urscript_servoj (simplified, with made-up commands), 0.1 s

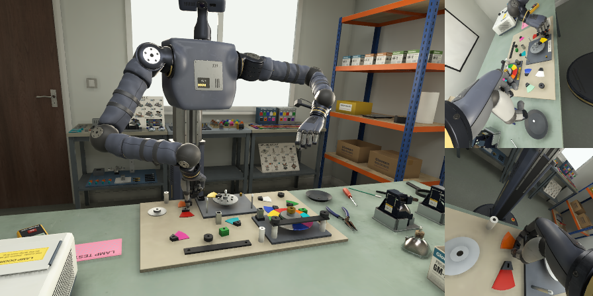R joints 19 35 -45 101 73 -100 -103, 313 -158 25, 0 -1 -100, -85 52 0, 9, tips 15 30 125, 15 65 126, 7 44 69, -10 41 61, -21 40 56. L joints 63 81 -83 119 102 -45 -44, 401 270 188, 0 0 -100, -34 94 0, 17, tips 17 -25 106, 17 -69 108, 6 -44 74, -10 -40 66, -22 -39 60. Torso joints 778. Base. Camera 1148 -489 444, -85 47 -24, 47 88 3
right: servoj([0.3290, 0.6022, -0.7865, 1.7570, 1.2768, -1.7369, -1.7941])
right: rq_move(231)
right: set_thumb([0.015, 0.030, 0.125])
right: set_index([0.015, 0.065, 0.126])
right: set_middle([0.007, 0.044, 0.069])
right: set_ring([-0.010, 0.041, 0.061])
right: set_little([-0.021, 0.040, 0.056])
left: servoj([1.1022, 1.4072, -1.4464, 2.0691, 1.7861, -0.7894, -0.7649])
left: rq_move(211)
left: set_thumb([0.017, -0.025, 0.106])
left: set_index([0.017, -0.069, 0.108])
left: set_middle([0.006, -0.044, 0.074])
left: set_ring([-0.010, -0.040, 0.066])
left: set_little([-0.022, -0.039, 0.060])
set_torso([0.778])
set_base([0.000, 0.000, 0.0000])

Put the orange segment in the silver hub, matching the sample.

right: servoj([0.3289, 0.6020, -0.7872, 1.7560, 1.2753, -1.7359, -1.7949])
right: rq_move(255)
right: set_thumb([0.016, 0.037, 0.123])
right: set_index([0.016, 0.058, 0.124])
right: set_little([-0.021, 0.040, 0.055])
left: servoj([1.1024, 1.4066, -1.4464, 2.0683, 1.7862, -0.7897, -0.7649])
left: rq_move(210)
left: set_thumb([0.017, -0.024, 0.107])
left: set_index([0.016, -0.069, 0.108])
left: set_middle([0.006, -0.043, 0.074])
left: set_ring([-0.010, -0.040, 0.065])
left: set_little([-0.021, -0.040, 0.060])
set_base([0.000, 0.000, -0.0001])
